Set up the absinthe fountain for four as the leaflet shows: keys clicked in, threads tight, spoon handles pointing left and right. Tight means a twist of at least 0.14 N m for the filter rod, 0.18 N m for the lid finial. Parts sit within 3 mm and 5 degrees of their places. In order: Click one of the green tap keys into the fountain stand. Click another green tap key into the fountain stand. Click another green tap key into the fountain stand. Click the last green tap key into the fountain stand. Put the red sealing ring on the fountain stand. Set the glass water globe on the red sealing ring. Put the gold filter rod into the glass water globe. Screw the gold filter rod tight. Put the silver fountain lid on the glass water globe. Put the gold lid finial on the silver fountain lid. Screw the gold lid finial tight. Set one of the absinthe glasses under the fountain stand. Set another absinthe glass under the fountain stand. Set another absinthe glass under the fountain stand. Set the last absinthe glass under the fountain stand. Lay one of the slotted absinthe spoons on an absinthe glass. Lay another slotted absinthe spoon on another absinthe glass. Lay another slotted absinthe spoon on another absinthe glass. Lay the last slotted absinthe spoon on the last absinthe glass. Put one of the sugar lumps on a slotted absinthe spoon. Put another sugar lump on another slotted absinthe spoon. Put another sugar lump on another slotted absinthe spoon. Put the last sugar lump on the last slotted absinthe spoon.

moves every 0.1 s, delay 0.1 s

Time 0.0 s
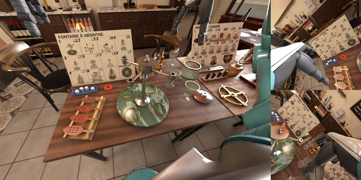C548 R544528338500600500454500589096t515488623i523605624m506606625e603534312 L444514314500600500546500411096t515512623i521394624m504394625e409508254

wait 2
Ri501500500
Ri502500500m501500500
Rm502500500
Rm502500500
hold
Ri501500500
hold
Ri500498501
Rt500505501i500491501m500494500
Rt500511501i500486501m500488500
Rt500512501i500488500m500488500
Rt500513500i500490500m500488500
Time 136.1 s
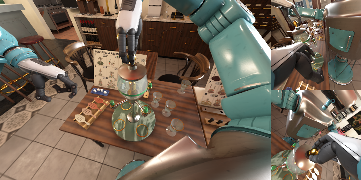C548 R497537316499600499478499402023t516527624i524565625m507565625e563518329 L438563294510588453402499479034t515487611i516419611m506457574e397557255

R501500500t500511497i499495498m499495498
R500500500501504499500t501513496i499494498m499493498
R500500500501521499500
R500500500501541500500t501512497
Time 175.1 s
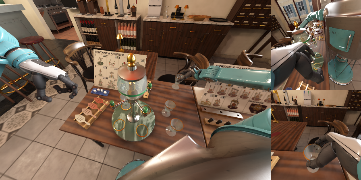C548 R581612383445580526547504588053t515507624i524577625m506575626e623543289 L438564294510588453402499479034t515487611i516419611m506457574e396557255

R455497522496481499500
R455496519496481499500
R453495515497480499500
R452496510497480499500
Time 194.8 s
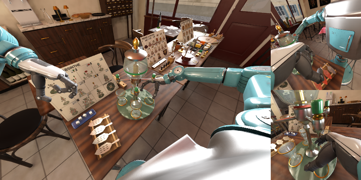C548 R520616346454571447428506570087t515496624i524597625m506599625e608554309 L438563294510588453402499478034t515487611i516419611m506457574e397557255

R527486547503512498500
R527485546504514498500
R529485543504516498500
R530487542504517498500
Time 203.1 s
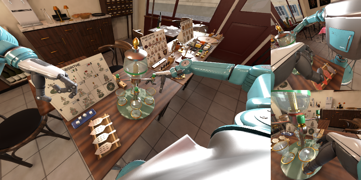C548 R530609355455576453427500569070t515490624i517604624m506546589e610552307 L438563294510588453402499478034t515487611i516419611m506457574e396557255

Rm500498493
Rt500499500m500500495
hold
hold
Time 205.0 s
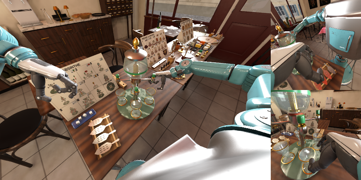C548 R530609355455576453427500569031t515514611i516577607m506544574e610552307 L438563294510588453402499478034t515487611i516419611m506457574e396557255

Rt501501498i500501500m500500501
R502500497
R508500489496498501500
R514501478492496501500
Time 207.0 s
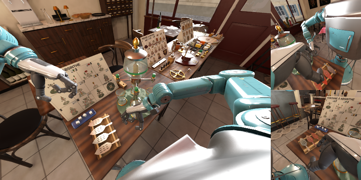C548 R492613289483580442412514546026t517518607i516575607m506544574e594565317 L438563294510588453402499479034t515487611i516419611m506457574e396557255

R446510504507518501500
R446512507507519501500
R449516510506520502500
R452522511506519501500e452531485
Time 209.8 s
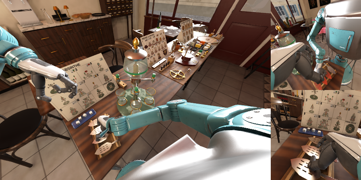C548 R447641296457587475449500586022t517520606i517571607m506544573e551598305 L438563294510588453402499478034t515487611i516419611m506457574e396557255

Rt500504499i501495499m500500497
Rm500500497
Rm500500497
hold
R500501500m500500497
R500496500
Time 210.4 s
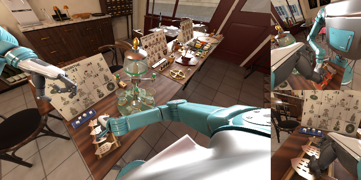C548 R447641296457587475449500586021t517521607i517571608m506544568e551598305 L438563294510588453402499478034t515487611i516419611m506457574e396557255

R502490500499499500500m500500497
R513484497498497501500m500500497e513491510
R527482494496495501500t499502499i500497499m500501499
R540487492494492502500m500500501
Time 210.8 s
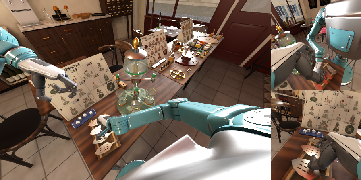C548 R449637295457586473448501585021t517521607i517571608m506544564e554597307 L438563294510588453402499478034t515487611i516419611m506457574e397557255

R548495491493490502500i500496499m500500503
R552501490493490501500t500502499i501496498
R553503491493490501500t500503499i501495498m500500501e555473503
R554504492492490501500m500500499e552468502
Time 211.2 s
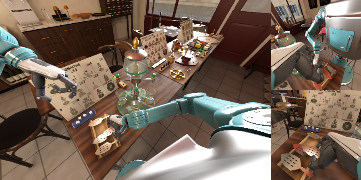C548 R468634291460582460437507578021t517521607i517571608m506544566e574590310 L438563294510588453402499478034t515487611i516419611m506457574e396557255

R554503495493491500500t500504499m500501498e549464499
R553502498494491500500m500501497e544461498
R553501501494491499500
R553499506495492498500i501494498
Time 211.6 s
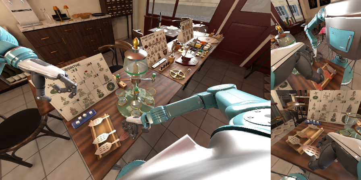C548 R491635288465578448427513567022t517521607i517571608m506545564e595575310 L438563294510588453402499478034t515487611i516419611m506457574e396557255

R552495512497494497500
R549491519499495496500
R545488526500496495500
R539485532502497496500
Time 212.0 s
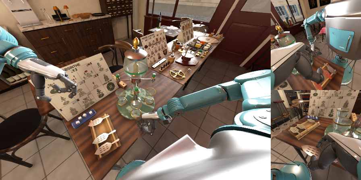C548 R514633293474577441422519560022t517521607i517571608m506545563e609556307 L438563294510588453402499478034t515487611i516419611m506457574e396557255

R536483535503497496500
R533482537504497497500
R531481539505496499500
R530481541506495500500
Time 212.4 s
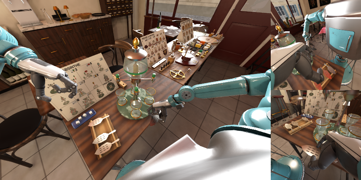C548 R530626308480580444421521558022t517521607i517571608m506545563e617546299 L438563294510588453402499478034t515487611i516419611m506457574e396557255

R529481541506494502500i500495498
R527482542505493503500t501504498
R524481544505492504500
R518480546505494506500
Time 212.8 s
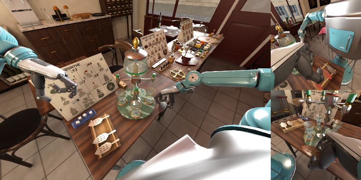C548 R542618326482584449416514553022t517521607i517571608m506545563e620543296 L438563294510588453402499478034t515487611i516419611m506457574e396557255

R509480546505498506500
R491481541505504505500
R473483534504510504500
R460492521502514502500t499503499i500496499
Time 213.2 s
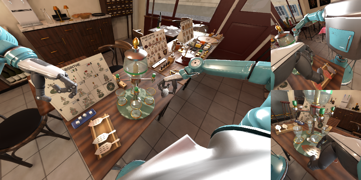C548 R545609345476586455414503551022t518521607i517571608m506545563e616544301 L438563294510588453402499478034t515487611i516419611m506457574e396557255

R456502508501515501500m500500501e490500513
R464508498501510500500i501495498
R476510493501505500500t500504498m501500500
R489509493m500500499
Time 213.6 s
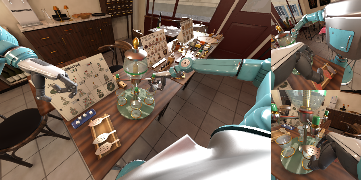C548 R528609350467586462424500565022t517521607i517571608m506545564e612545306 L438563294510588453402499479034t515487611i516419611m506457574e397557255

Rt500502499i501496499
Rt500501499i500497499m500499502
Rm500499503
R500501500m500499503
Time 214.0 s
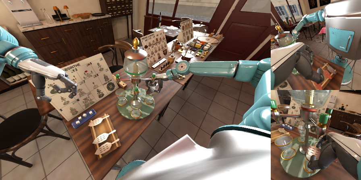C548 R526611349467587463425500567022t517521607i517571608m506545563e611546307 L438563294510588453402499479034t515487611i516419611m506457574e396557255

R499505502501500501500m500500502
R499508503501499501500
R500508502
R500506501
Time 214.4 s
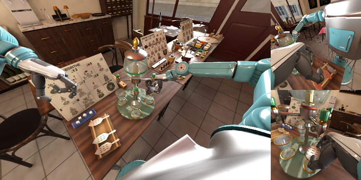C548 R525613349466587463425499566021t517521607i517571608m506544567e610546308 L438563294510588453402499479034t515487611i516419611m506457574e396557255

R500504500
hold
hold
R500500500500501499500m500500501
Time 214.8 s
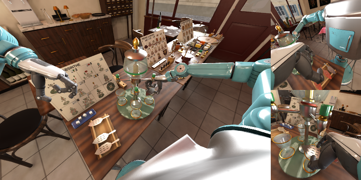C548 R525615349466587463425499566021t517521607i517571608m506544567e610547308 L438563294510588453402499478034t515487611i516419611m506457574e396557255

Rt500501500i500499500
R500500500499501500500t500499500i500501500m500500499
Rt500498500i500502500m500500499
Rt500497500i500503500
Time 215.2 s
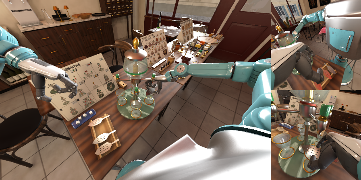C548 R525615350466587463426499567022t517521607i517571608m506544567e610547308 L438563294510588453402499478034t515487611i516419611m506457574e396557255

R500499500t500498500
R501493501501499500500
R504486503t499498500i499504500
R515480502498499499500m500500503
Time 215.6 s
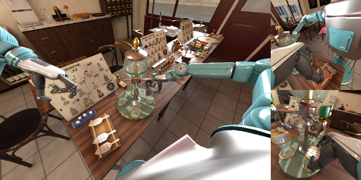C548 R526614350466587463425499567025t517519607i517574608m506544567e610547308 L438563294510588453402499478034t515487611i516419611m506457574e397557255

R526478500496499498500m500499505
R534485489494497497500m500500505
R536496475493495497500m500500504
R524507462494493499500i500499500m500500503
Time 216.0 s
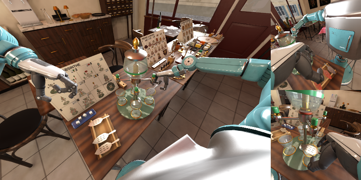C548 R535606348470586458424504565027t517518606i516576608m506543571e615544302 L438563294510588453402499478034t515487611i516419611m506457574e396557255

R508514454496492500500
R494517452497491502500
R485518453499492503500
R479518454500493503500
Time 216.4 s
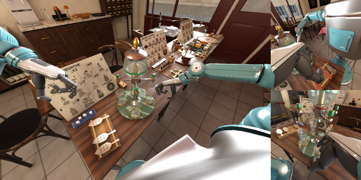C548 R541610330475583450417508556026t517518606i516575608m506543574e620543295 L438563294510588453402499478034t515487611i516419611m506457574e396557255

R475518456500493504500
R471518458500494504500
R468518461500495504500
R465517464501497504500
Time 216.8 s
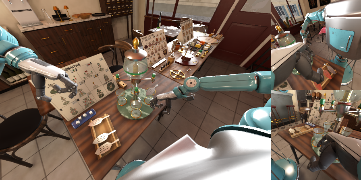C548 R531618311476582448412504547026t517518606i516575608m506543574e619544296 L438563294510588453402499478034t515487611i516419611m506457574e396557255

R463516467501498503500e482514524
R466512473501499503500
R470509481501500503500
R472509483501500502500
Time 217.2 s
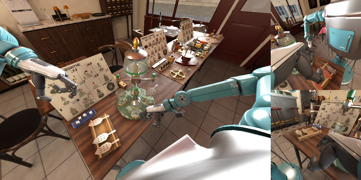C548 R516625297474581448410499544026t517518606i516575608m506543574e612550305 L438563294510588453402499479034t515487611i516419611m506457574e397557255

R468509485501501501500e482530510
R463509487501503501500
R459509491502506501500
R453507497503508501500
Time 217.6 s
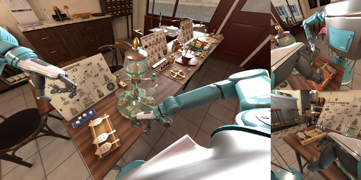C548 R502629290471581449411497544026t517518606i516575608m506543574e603562311 L438563294510588453402499479034t515487611i516419611m506457574e396557255

R449506502502510500500
R448505507502512499500
R448504511502513498500
R449502515502514498500
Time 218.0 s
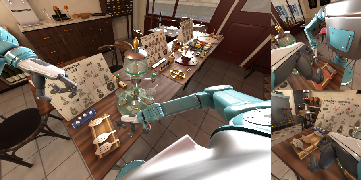C548 R480631289465582455417495556026t517518606i516575608m506543574e589582311 L438563294510588453402499479034t515487611i516419611m506457574e397557255

R450502519502515497500
R451502521502515496500
R452502523502515496500
R454503525501516496500
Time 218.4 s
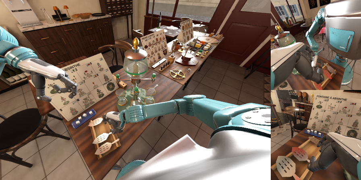C548 R458632297460584464430497572026t517518606i516575608m506543574e568594309 L438563294510588453402499479034t515487611i516419611m506457574e396557255

R459505524501515496500e453506495
R470508519501511497500
R482508513501507498500
R493505507501504499500
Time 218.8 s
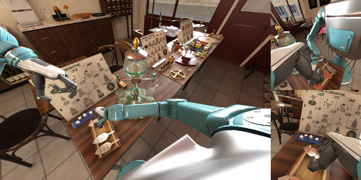C548 R441634306458586472446500584026t517518606i516575608m506543574e548597306 L438563294510588453402499479034t515487611i516419611m506457574e397557255

hold
hold
hold
R501506499
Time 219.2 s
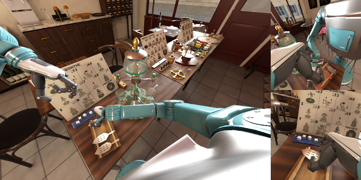C548 R439636308457587475449500586026t517518606i516575608m506543574e546598305 L438563294510588453402499479034t515487611i516419611m506457574e396557255

R502511499
R502513499
R501512500
R500507500
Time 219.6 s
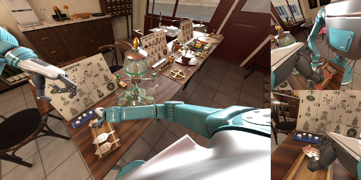C548 R440639307457587475449500586026t517518606i516575608m506543574e547599304 L438563294510588453402499478034t515487611i516419611m506457574e396557255

hold
hold
Rt500505500i500495500
hold
Ri500495500
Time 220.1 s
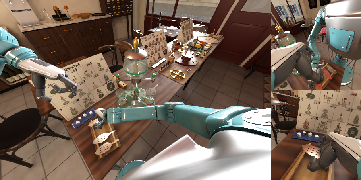C548 R440641307457587475449500586025t516519606i516574608m506543574e547599304 L438563294510588453402499478034t515487611i516419611m506457574e396557255

Rt500498500i500499500
Rt500500499i500498499m500500499
R500501500t500502499i501497498m500500497
Ri501496498
Rt500504499m500500497
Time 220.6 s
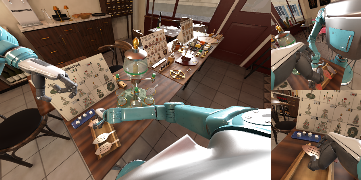C548 R440641307457587475449500586021t517521606i517571607m506544572e547599304 L438563294510588453402499478034t515487611i516419611m506457574e396557255

Rt500503499i500496499m500500497
Rt500501500i500497500m500500497
Rm500500497
R500497500
R500492500t500502499
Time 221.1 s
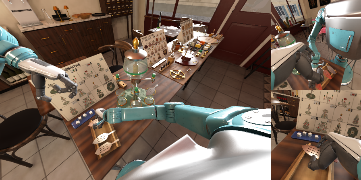C548 R440641308457587475449500586021t517521607i517571608m506544568e547599304 L438563294510588453402499478034t515487611i516419611m506457574e396557255

R506484497499498500500t500501499
R520477491497495500500e520491513
R533475486496492500500m500500501e533488516
R543478482495490500500e542486514
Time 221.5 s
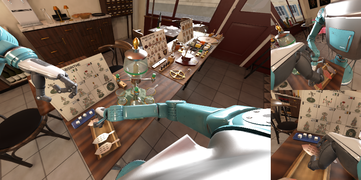C548 R444635306458586472446501584021t517521607i517571608m506544567e551597306 L438563294510588453402499478034t515487611i516419611m506457574e397557255

R548480482495489499500
R550482483494489499500t500502499i501496498m500500499
R551483485494489499500m500501498
R552484487495489498500t500503499i501495498
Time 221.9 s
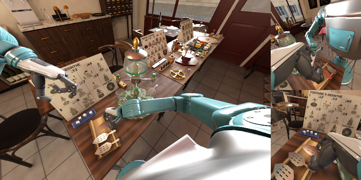C548 R463626298464584460434507575021t517521607i517571608m506544568e569591311 L438563294510588453402499478034t515487611i516419611m506457574e396557255

R553484489495489498500m500501498
R553485493495489498500m500500497
R554486498495490498500
R555487502495491498500m500500498
